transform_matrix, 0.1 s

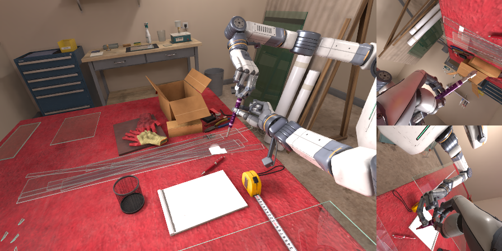R 462 117 298, 17 29 -94, -84 55 2, 3, tips 14 38 124, 25 58 125, 6 54 124, -10 43 56, -22 42 51. L 463 133 245, 98 -17 14, 12 94 33, 10, tips 15 -34 124, 24 -59 125, 6 -59 125, -11 -42 56, -22 -42 51. Camera 266 737 579, 48 -70 -53, -85 -51 -9
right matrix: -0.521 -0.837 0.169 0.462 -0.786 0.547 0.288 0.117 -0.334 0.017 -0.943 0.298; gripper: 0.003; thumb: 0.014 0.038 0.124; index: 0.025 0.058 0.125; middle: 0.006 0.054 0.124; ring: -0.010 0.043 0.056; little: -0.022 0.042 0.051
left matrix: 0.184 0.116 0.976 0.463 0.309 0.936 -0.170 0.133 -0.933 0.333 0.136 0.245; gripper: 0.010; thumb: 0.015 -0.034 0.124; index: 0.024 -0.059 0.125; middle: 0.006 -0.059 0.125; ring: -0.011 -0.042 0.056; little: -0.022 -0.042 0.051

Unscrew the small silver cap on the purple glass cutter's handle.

right matrix: -0.430 -0.886 0.176 0.463 -0.838 0.464 0.288 0.117 -0.337 -0.024 -0.941 0.298; gripper: 0.000; thumb: 0.016 0.053 0.118; index: 0.022 0.047 0.120; middle: 0.006 0.051 0.123; little: -0.021 0.041 0.051
left matrix: 0.183 0.117 0.976 0.463 0.309 0.936 -0.170 0.133 -0.933 0.332 0.135 0.245; gripper: 0.000; thumb: 0.015 -0.050 0.119; index: 0.022 -0.051 0.123; middle: 0.006 -0.052 0.122; ring: -0.010 -0.042 0.056
